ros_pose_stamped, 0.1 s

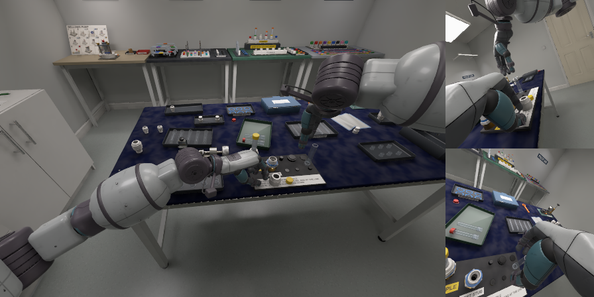R 716 -291 152, 0 1 -100, 83 -57 0, 52, tips 22 21 153, 34 94 154, 9 94 154. L 639 -141 36, 5 -58 -81, -41 73 -55, 0, tips 21 -43 152, 24 -73 155, 9 -54 93. Base. Head -1 40. Camera 255 -2 500, 76 -2 -65, -2 -100 0
right_pose: {position: {x: 0.7156, y: -0.2909, z: 0.1522}, orientation: {x: -0.885, y: -0.466, z: -0.002, w: 0.002}}
right_gripper: {position: 0.0523}
right_thumb: {thumb_x: 0.0216, thumb_y: 0.0215, thumb_z: 0.1527}
right_index: {index_x: 0.0340, index_y: 0.0941, index_z: 0.1544}
right_middle: {middle_x: 0.0093, middle_y: 0.0943, middle_z: 0.1545}
left_pose: {position: {x: 0.6385, y: -0.1408, z: 0.0358}, orientation: {x: 0.206, y: -0.930, z: 0.302, w: 0.040}}
left_gripper: {position: 0.0001}
left_thumb: {thumb_x: 0.0213, thumb_y: -0.0434, thumb_z: 0.1525}
left_index: {index_x: 0.0239, index_y: -0.0735, index_z: 0.1548}
left_middle: {middle_x: 0.0089, middle_y: -0.0544, middle_z: 0.0928}
base: {forward: 0.0000, left: 0.0000, turn_left: 0.000}
head: {pan: -0.023, tilt: 0.703}

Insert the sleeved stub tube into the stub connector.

right_pose: {position: {x: 0.7169, y: -0.3358, z: 0.1476}, orientation: {x: -0.903, y: -0.429, z: 0.001, w: 0.002}}
right_gripper: {position: 0.0529}
right_thumb: {thumb_x: 0.0218, thumb_y: 0.0216, thumb_z: 0.1528}
right_index: {index_x: 0.0340, index_y: 0.0945, index_z: 0.1543}
left_pose: {position: {x: 0.6397, y: -0.1408, z: 0.0265}, orientation: {x: 0.207, y: -0.930, z: 0.299, w: 0.042}}
left_gripper: {position: 0.0196}
left_thumb: {thumb_x: 0.0175, thumb_y: -0.0233, thumb_z: 0.1556}
left_index: {index_x: 0.0235, index_y: -0.0736, index_z: 0.1548}
left_middle: {middle_x: 0.0089, middle_y: -0.0544, middle_z: 0.0930}
base: {forward: -0.0001, left: -0.0001, turn_left: 0.000}
head: {pan: -0.026, tilt: 0.704}
